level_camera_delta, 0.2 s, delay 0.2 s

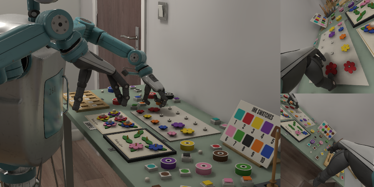R -98 301 993, 0 100 0, 91 0 41, 96, tips 15 -12 123, 21 106 124, 4 106 125. L 62 537 1716, -1 100 -1, -80 0 60, 31, tips 16 -16 108, 16 -79 108, 6 -44 74. Base. Camera 564, 0 27 96, 100 0 0

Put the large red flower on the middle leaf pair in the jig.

R500500500 L500502502501499500501t500499500i500501500m500500500
